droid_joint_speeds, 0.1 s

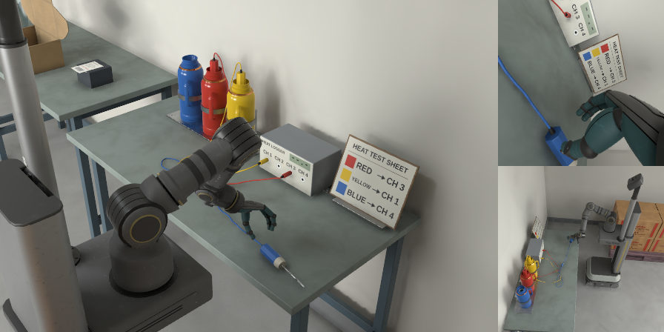R joints 12 63 41 113 57 -72 -67, 482 80 70, 6 -42 -91, 98 -14 13, 46, tips 13 10 104, 18 68 106, 3 68 105. Torso joints 578. Base. Camera -382 -849 1083, 56 64 -53, 75 -66 1

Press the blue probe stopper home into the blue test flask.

[-0.05, 0.21, -0.17, -0.09, -0.20, 0.03, 0.15, 0.44, 0.000, 0.000, 0.000, 0.000, 0.000, 0.000, 0.000, 0.000, 0.000, 0.000, 0.000, 0.000, 0.00]
